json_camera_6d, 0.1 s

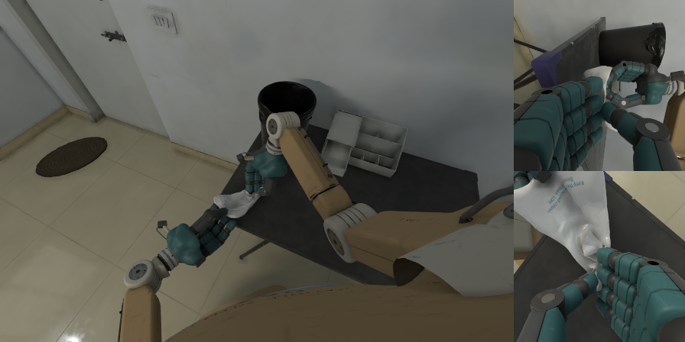R 17 60 810, -21 71 67, -27 -70 66, 0, tips 0 -13 181, 43 7 184, 14 7 184, -14 7 184, -43 6 184. L -117 149 732, 65 -49 58, 13 -68 -72, 0, tips 0 15 181, 43 -5 184, 14 -5 184, -14 -5 184, -43 -5 184. Camera 1488, 0 -59 -81
{"right": {"position": [0.017, 0.060, 0.810], "rotation": [-0.940, 0.041, -0.339, -0.268, -0.704, 0.658], "gripper": 0.000, "thumb": [0.000, -0.013, 0.181], "index": [0.043, 0.007, 0.184], "middle": [0.014, 0.007, 0.184], "ring": [-0.014, 0.007, 0.184], "little": [-0.043, 0.006, 0.184]}, "left": {"position": [-0.117, 0.149, 0.732], "rotation": [-0.745, -0.544, 0.385, 0.128, -0.684, -0.719], "gripper": 0.000, "thumb": [0.000, 0.015, 0.181], "index": [0.043, -0.005, 0.184], "middle": [0.014, -0.005, 0.184], "ring": [-0.014, -0.005, 0.184], "little": [-0.043, -0.005, 0.184]}}

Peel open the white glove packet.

{"right": {"position": [0.042, 0.063, 0.808], "rotation": [-0.953, 0.022, -0.301, -0.224, -0.721, 0.656], "gripper": 0.000, "thumb": [0.000, 0.016, 0.165], "index": [0.043, -0.005, 0.178], "middle": [0.014, -0.005, 0.178], "ring": [-0.014, -0.005, 0.178], "little": [-0.043, -0.005, 0.178]}, "left": {"position": [-0.106, 0.131, 0.729], "rotation": [-0.665, -0.605, 0.437, 0.143, -0.678, -0.721], "gripper": 0.000, "thumb": [0.000, -0.014, 0.166], "index": [0.043, 0.007, 0.178], "middle": [0.014, 0.007, 0.178], "ring": [-0.014, 0.008, 0.178], "little": [-0.043, 0.007, 0.178]}}
